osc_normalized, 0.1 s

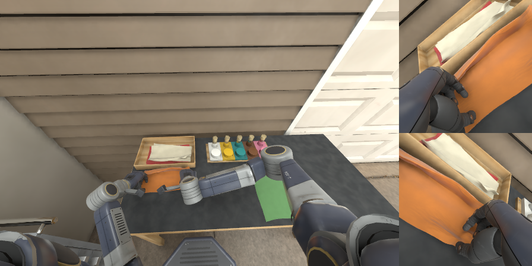R 393 62 16, -1 9 -100, 99 10 0, 8, tips 15 35 125, 15 73 126, 7 43 74, -10 40 66, -21 39 60. L 393 259 16, 1 -9 -100, -99 10 -2, 11, tips 14 -32 125, 15 -73 125, 6 -43 74, -10 -40 66, -21 -40 59. Base. Camera 110 -4 672, 70 -3 -72, -4 -100 0

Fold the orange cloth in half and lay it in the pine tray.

[0.000, 0.000, 0.000, 0.000, 0.000, 0.000, 1.00, 0.000, -0.015, 0.001, 0.000, 0.000, 0.000, 0.000, 0.000, 0.000, 0.000, 0.000, 0.000, 0.000, 0.000, 0.000, 0.000, 0.000, 0.000, 0.000, 0.000, 0.000, 1.00, 0.001, -0.029, -0.013, 0.007, 0.027, -0.013, 0.000, 0.000, 0.000, 0.000, 0.000, 0.000, 0.000, 0.000, 0.000, 0.000, 0.000, 0.000]
